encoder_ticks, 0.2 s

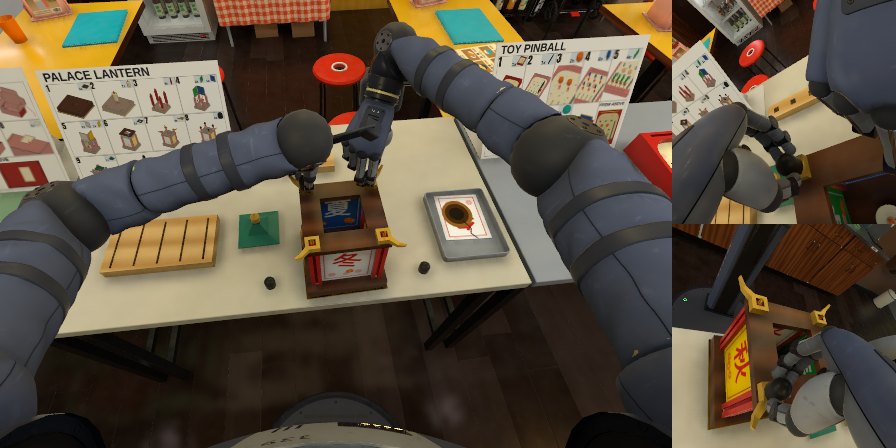R joints 77 9 -76 44 105 -107 -117, 559 -70 219, 0 0 -100, -91 42 0, 20, tips 15 29 124, 24 65 125, 7 64 125, -10 40 66, -21 39 59. L joints 64 22 -74 105 30 -103 89, 542 58 219, 0 0 -100, -94 -33 0, 19, tips 16 -31 124, 23 -65 125, 6 -65 124, -10 -40 64, -21 -39 57. Torso joints 794. Base. Head 0 56. Camera 121 -1 693, 56 0 -83, 0 -100 0
2925,2147,1181,2544,3247,825,718,20,15,29,124,24,65,125,7,64,125,-10,40,66,-21,39,59,2774,2304,1206,3248,2388,881,3059,19,16,-31,124,23,-65,125,6,-65,124,-10,-40,64,-21,-39,57,794,0,0,2048,2047,2686

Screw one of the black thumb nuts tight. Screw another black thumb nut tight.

2920,2180,1183,2591,3270,872,804,3,16,41,122,23,60,124,6,59,124,-10,40,63,-21,39,57,2777,2332,1203,3268,2401,939,2994,3,16,-39,122,23,-60,124,6,-60,123,-10,-40,61,-21,-39,56,794,0,0,2048,2046,2686
